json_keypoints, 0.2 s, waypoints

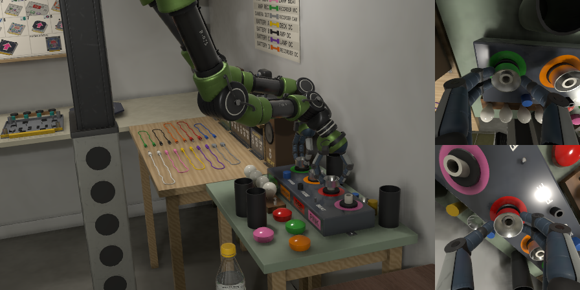R 567 -59 98, 0 0 -100, -81 59 0, 41, tips 0 -29 145, 12 29 146, -12 28 146. L 567 160 91, -12 0 -99, -3 -100 0, 40, tips 0 28 145, 12 -29 146, -12 -29 146. Base. Camera -149 -1471 713, 24 92 -30, 96 -27 -6
{"right": {"points": [566.8, -58.7, 217.5, 591.1, -76.9, 97.5, 542.3, -41.0, 97.5], "thumb": [0.0, -29.2, 144.9], "index": [11.5, 28.5, 146.3], "middle": [-11.5, 28.5, 146.3]}, "left": {"points": [581.6, 159.6, 209.9, 566.0, 129.8, 90.8, 567.9, 190.2, 90.7], "thumb": [0.0, 28.3, 145.3], "index": [11.5, -28.9, 146.3], "middle": [-11.5, -29.4, 146.5]}, "base": [0.0, 0.0, 0.000]}

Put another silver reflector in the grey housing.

{"right": {"points": [566.6, -58.7, 209.7, 585.0, -72.7, 89.8, 547.9, -45.3, 89.7], "thumb": [0.0, -21.2, 143.0], "index": [11.5, 21.1, 144.6], "middle": [-11.5, 21.1, 144.6]}, "left": {"points": [581.5, 159.4, 202.8, 566.1, 136.9, 83.7, 567.6, 182.8, 83.7], "thumb": [0.0, 19.1, 143.2], "index": [11.5, -22.8, 145.1], "middle": [-11.5, -21.6, 144.8]}, "base": [-0.1, -0.1, 0.000]}
